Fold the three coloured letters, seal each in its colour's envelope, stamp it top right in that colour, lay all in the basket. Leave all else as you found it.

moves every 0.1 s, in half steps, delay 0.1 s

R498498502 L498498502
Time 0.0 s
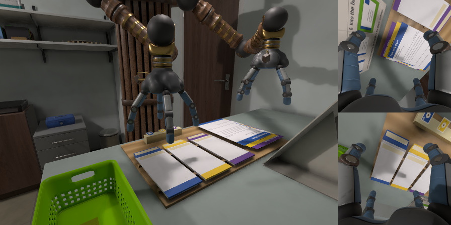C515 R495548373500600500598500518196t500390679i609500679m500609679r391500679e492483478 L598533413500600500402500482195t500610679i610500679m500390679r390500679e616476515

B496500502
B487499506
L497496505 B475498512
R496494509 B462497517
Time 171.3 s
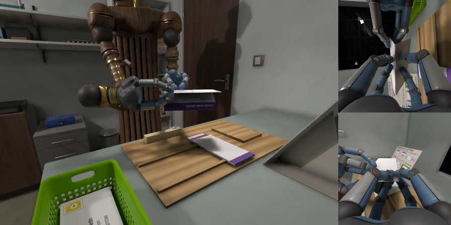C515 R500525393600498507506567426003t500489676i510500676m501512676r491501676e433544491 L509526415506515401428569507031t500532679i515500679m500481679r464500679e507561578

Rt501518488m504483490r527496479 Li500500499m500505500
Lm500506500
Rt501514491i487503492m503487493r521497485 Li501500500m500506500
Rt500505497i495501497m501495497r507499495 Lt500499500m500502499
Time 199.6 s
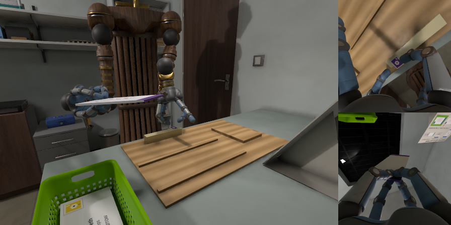C515 R444528379577486437537430561006t500487677i511497676m499512677r488502677e393561525 L505569435514597478416500446042t500531663i646500658m500470663r356500659e491553541

R503496504t495530477
Rt495530477
Rt495530477
Rt495530477
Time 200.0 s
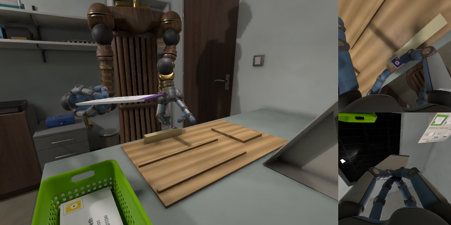C515 R445528379577486437537430561006t500487677i511497676m499512677r488502677e393561525 L505569435514597478416500446042t500531663i646500658m500470663r356500659e491553541

Rt495530477 L500504502
Rt495530477 L500514502
Rt495530477 L503520504
Rt495530477 L503518504
Rt495530477 L500514502
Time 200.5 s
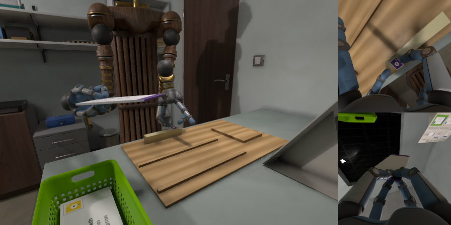C515 R444528379577486437537430561006t500487677i511497676m499512677r488502677e393561525 L505572435514597478416500446042t500531663i646500658m500470663r356500659e492554542

Rt495530477 L498512502
Rt495530477 L500508502
Rt495530477 L500504502
Rt495530477
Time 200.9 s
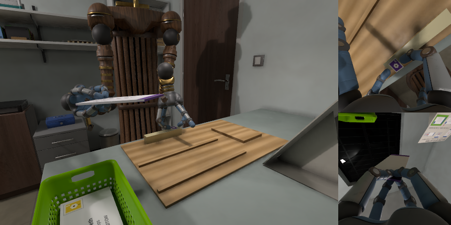C515 R444528379577486437537430561006t500487677i511497676m499512677r488502677e393561525 L505575435514597478416500446042t500531662i646500658m500470662r356500659e492554543

Rt495530477 Lt500500501
Rt495530477 L502504502500498502500
Rt495530476
Rt495530476 L503502504500500500500
Rt495530476 Lt500495501m500504501
Rt495530477
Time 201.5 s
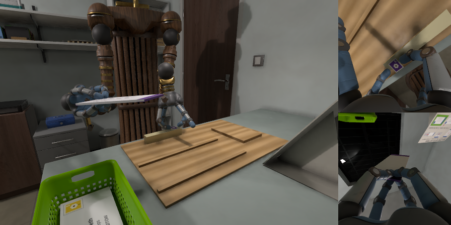C515 R444528379576486437537430561006t500487677i511497676m499512677r488502677e393561525 L505575435514597478416500446041t500530663i646500658m500470662r356500659e492554543

Rt495530477 Lm500504500
Rt495530476 Lt500496500m500504500
Rt495530476m508459464 Lt500496500m500504500
Rt494531476 Lt500496501m500504501
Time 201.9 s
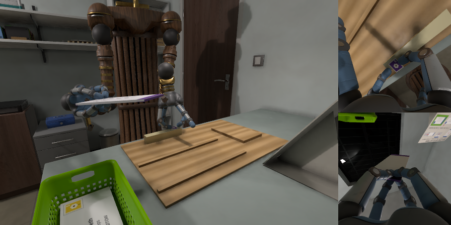C515 R444528379576486437537430561006t500487677i511497676m499512677r488502677e393561525 L505575435514597478416500446030t500524662i646500658m500474662r356500659e492554543

Rt494531476 L500502502t500496501m499504501
Rt494531476 Lt500501501m499504501
Rt494531476 Lt500500499m499501500
Rt494531476 Lt500498498i497500502m499504497r500500499
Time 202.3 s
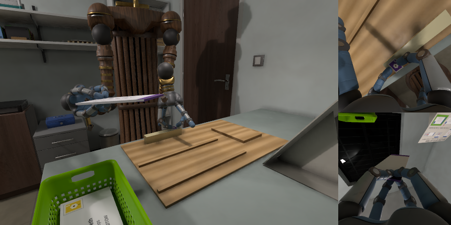C515 R444528379576486437537430561006t500487677i511497676m499512677r488502677e393561525 L505575435514597478416500446023t500521663i646500658m501478663r356500659e492554543

Rt494531476 Lt500495497i492500506m499505496r505500504
Rt494531476 Li492500506r508500507
Rt494531476 Lt500496498i492500506r508500506
Rt494531476 Li492500506r506500504
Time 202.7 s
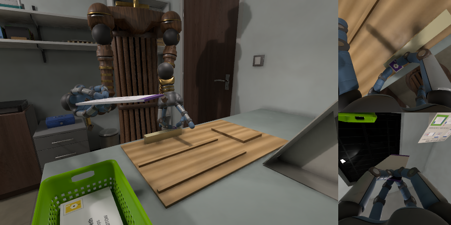C515 R444528379577486437537430561006t500487677i511497676m499512677r488502677e393561525 L505575435514597478416500446023t500521662i639500662m501478662r363500665e492554543

Rt494531476 Li492500505r505500503
Rt494531476 Li492500505r506500504
Rt494531476 Li492500505r507500504
Rt494531476 Li493500504r507500504
